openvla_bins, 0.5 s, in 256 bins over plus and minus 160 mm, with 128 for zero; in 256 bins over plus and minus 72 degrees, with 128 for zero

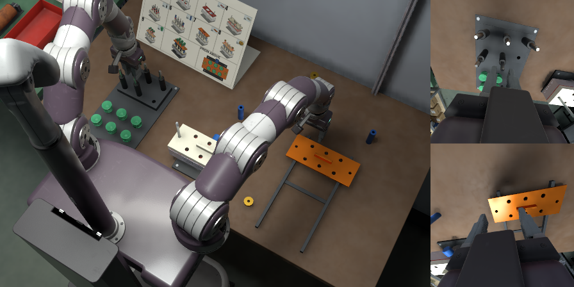R 293 -38 1667, 3 46 89, 86 44 -26, 70. L -265 -229 1732, 3 47 88, 86 44 -26, 25. Base. Camera 1573, -3 -46 -89

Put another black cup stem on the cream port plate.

128 128 128 128 128 128 189 130 136 141 128 128 128 67 128 128 128
